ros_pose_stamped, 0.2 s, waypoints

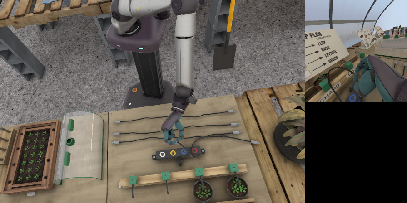R 567 358 129, 71 41 -58, 63 -74 23, 1, tips 18 35 106, 19 56 108, 6 45 62, -10 42 56, -22 42 51. Base. Camera 809 417 958, -44 -22 -87, -26 96 -11
pose: {position: {x: 0.5671, y: 0.3584, z: 0.1289}, orientation: {x: -0.814, y: -0.354, z: -0.457, w: 0.055}}
gripper: {position: 0.0008}
thumb: {thumb_x: 0.0176, thumb_y: 0.0347, thumb_z: 0.1059}
index: {index_x: 0.0192, index_y: 0.0558, index_z: 0.1079}
middle: {middle_x: 0.0064, middle_y: 0.0452, middle_z: 0.0622}
ring: {ring_x: -0.0096, ring_y: 0.0419, ring_z: 0.0559}
little: {little_x: -0.0220, little_y: 0.0418, little_z: 0.0508}
base: {forward: 0.0000, left: 0.0000, turn_left: 0.000}

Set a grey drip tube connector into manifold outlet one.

pose: {position: {x: 0.5580, y: 0.3977, z: 0.1166}, orientation: {x: -0.804, y: -0.271, z: -0.520, w: 0.093}}
gripper: {position: 0.0000}
thumb: {thumb_x: 0.0188, thumb_y: 0.0428, thumb_z: 0.1020}
index: {index_x: 0.0201, index_y: 0.0480, index_z: 0.1028}
middle: {middle_x: 0.0065, middle_y: 0.0448, middle_z: 0.0625}
ring: {ring_x: -0.0097, ring_y: 0.0421, ring_z: 0.0558}
little: {little_x: -0.0217, little_y: 0.0418, little_z: 0.0507}
